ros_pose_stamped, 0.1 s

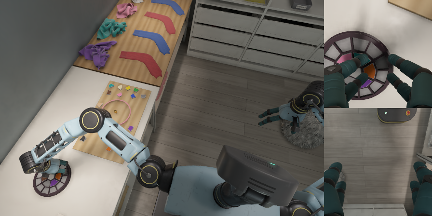R 412 -212 1091, 0 0 -100, 0 100 0, 112, tips 19 -66 131, 19 66 131, -19 66 131, -19 -66 131. L 3 703 843, 10 3 -99, 33 -94 0, 31, tips 19 24 131, 19 -23 131, -19 -25 131, -19 24 131. Base. Camera -54 178 1791, 49 12 -86, 28 -96 2
right_pose: {position: {x: 0.4116, y: -0.2115, z: 1.0909}, orientation: {x: 0.000, y: -1.000, z: 0.001, w: 0.001}}
right_gripper: {position: 0.1117}
right_thumb: {thumb_x: 0.0186, thumb_y: -0.0658, thumb_z: 0.1312}
right_index: {index_x: 0.0186, index_y: 0.0657, index_z: 0.1312}
right_middle: {middle_x: -0.0186, middle_y: 0.0657, middle_z: 0.1312}
right_ring: {ring_x: -0.0186, ring_y: -0.0657, ring_z: 0.1312}
left_pose: {position: {x: 0.0032, y: 0.7031, z: 0.8433}, orientation: {x: -0.985, y: -0.167, z: -0.051, w: 0.009}}
left_gripper: {position: 0.0308}
left_thumb: {thumb_x: 0.0186, thumb_y: 0.0236, thumb_z: 0.1312}
left_index: {index_x: 0.0186, index_y: -0.0234, index_z: 0.1313}
left_middle: {middle_x: -0.0186, middle_y: -0.0251, middle_z: 0.1312}
left_ring: {ring_x: -0.0186, ring_y: 0.0240, ring_z: 0.1309}
base: {forward: 0.0000, left: 0.0000, turn_left: 0.000}

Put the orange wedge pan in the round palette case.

right_pose: {position: {x: 0.4118, y: -0.2113, z: 1.0908}, orientation: {x: 0.000, y: -1.000, z: 0.000, w: 0.001}}
left_pose: {position: {x: 0.0505, y: 0.6599, z: 0.8548}, orientation: {x: -0.994, y: -0.099, z: -0.051, w: 0.005}}
left_gripper: {position: 0.0311}
left_thumb: {thumb_x: 0.0186, thumb_y: 0.0238, thumb_z: 0.1312}
left_index: {index_x: 0.0186, index_y: -0.0231, index_z: 0.1318}
left_middle: {middle_x: -0.0186, middle_y: -0.0238, middle_z: 0.1311}
left_ring: {ring_x: -0.0186, ring_y: 0.0241, ring_z: 0.1309}
